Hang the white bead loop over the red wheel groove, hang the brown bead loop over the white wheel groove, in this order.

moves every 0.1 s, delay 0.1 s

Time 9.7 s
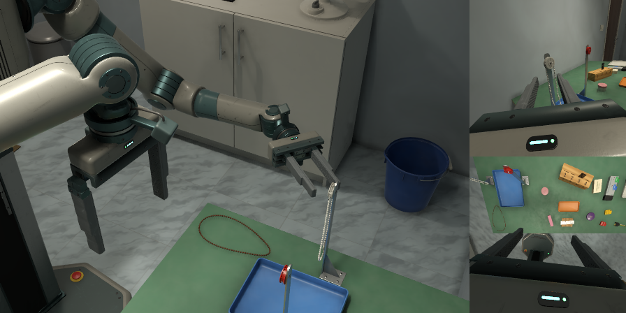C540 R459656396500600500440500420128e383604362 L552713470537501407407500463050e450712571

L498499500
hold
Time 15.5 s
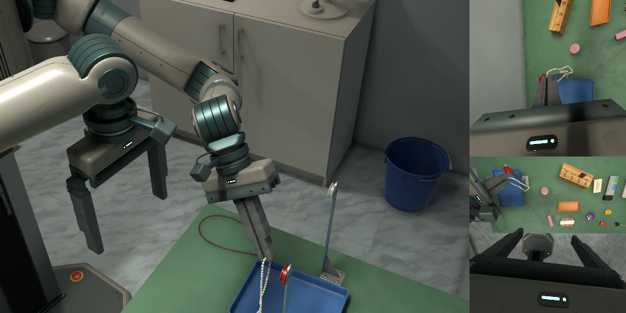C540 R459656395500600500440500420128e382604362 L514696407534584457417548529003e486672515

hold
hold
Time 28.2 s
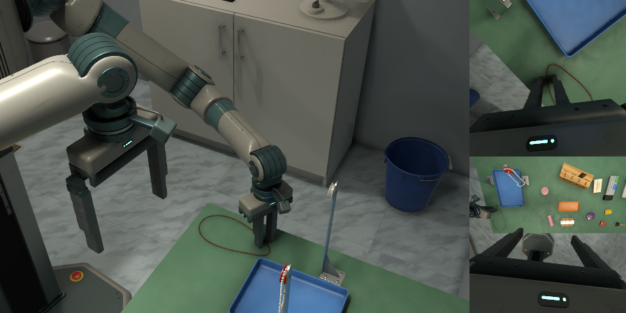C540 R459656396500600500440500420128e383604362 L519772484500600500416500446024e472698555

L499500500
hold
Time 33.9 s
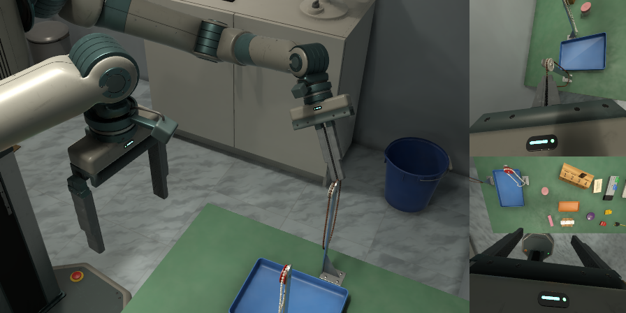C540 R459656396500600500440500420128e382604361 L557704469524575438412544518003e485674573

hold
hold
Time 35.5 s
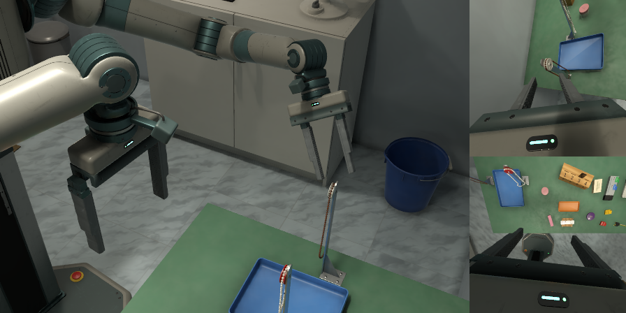C540 R459656396500600500440500420128e382604362 L555702472524575438412543519060e484673577

L472486529499498497500
L466484532497496493500
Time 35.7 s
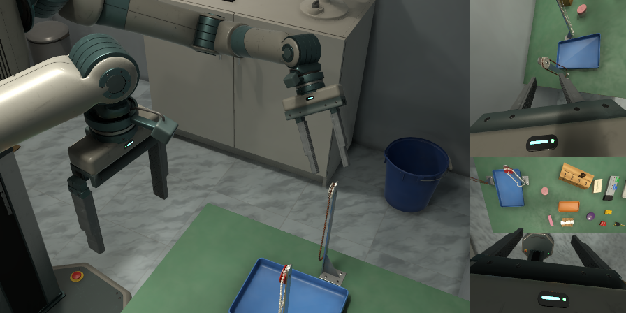C540 R459656396500600500440500420128e382604362 L551700477525574438412545518060e482672583

L463484532494493489500e470496557
L464484529493492487500e467496555
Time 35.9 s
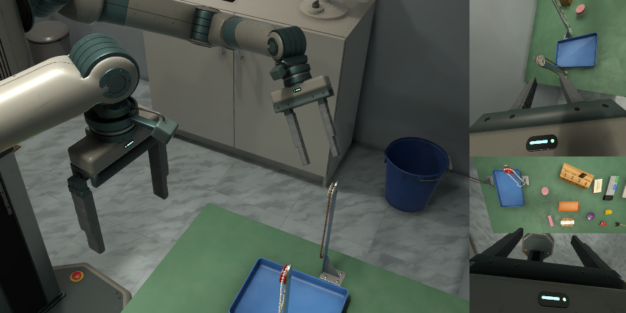C540 R459656396500600500440500420128e382604362 L545697483532571437414550513060e477670594

L469486522493492488500
L476489515494494490500
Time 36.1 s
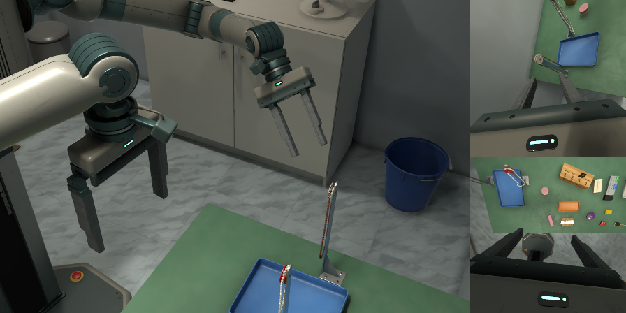C540 R459656396500600500440500420128e382604361 L540695488540566436418557507060e472670603

L485493507
hold
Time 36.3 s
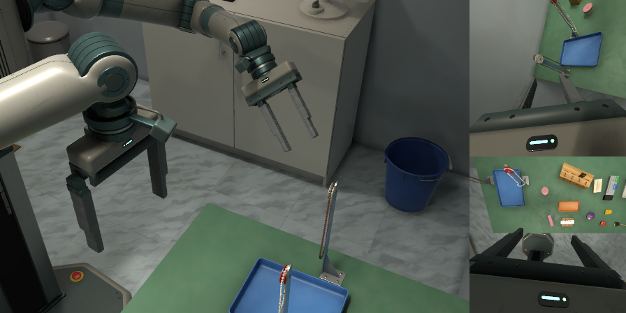C540 R459656396500600500440500420128e382604361 L537694489545562436421561502060e468669607

hold
hold
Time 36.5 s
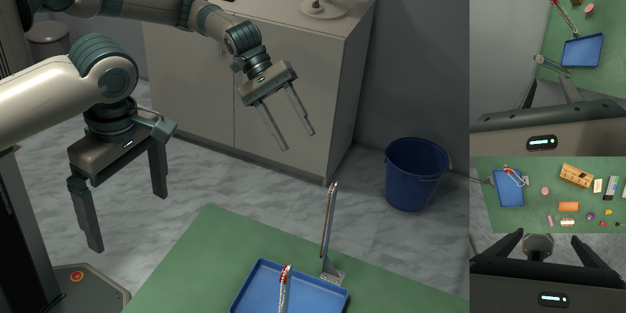C540 R459656396500600500440500420128e382604362 L536693489546561435421561502060e468669608

hold
hold
hold
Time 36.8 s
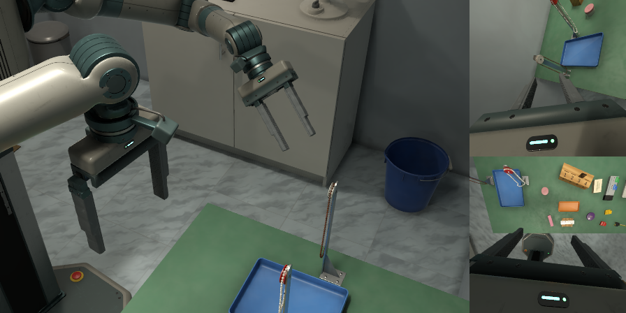C540 R459656396500600500440500420128e383604362 L536694489545561435421561502060e468669608

hold
hold
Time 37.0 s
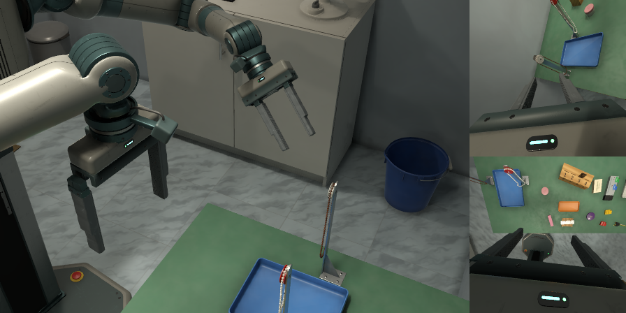C540 R459656396500600500440500420128e382604362 L536694489545561435421561502060e468669608

L498499500
hold
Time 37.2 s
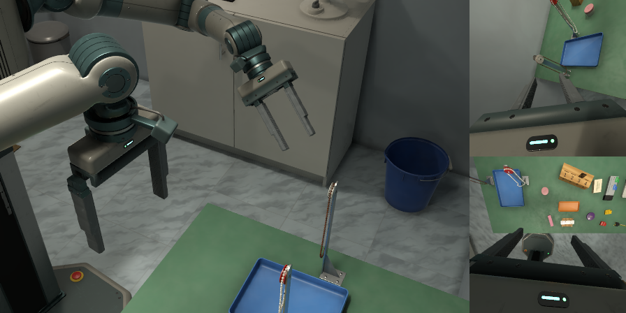C540 R459656396500600500440500420128e382604362 L536694489545561435421561502060e468669608

hold
hold
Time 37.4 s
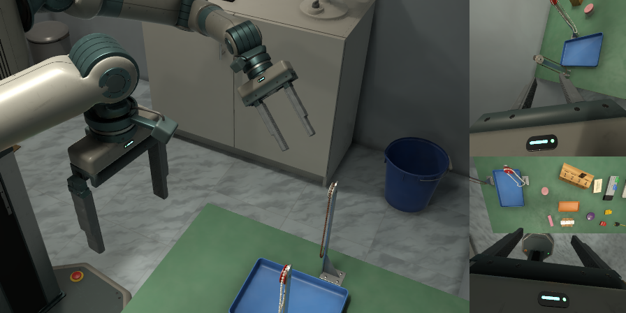C540 R459656396500600500440500420128e382604362 L536694489545561435421561502060e468669608

hold
hold
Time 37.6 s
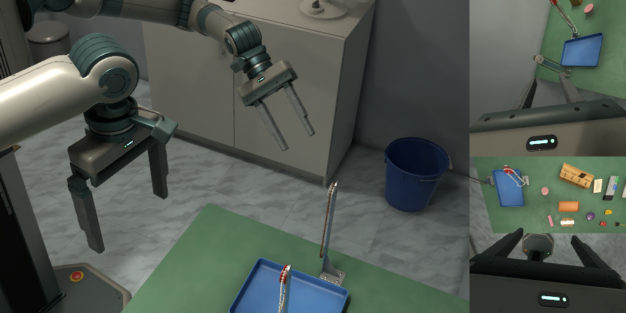C540 R459656396500600500440500420128e382604362 L536694489545561435421561502060e468669608

done
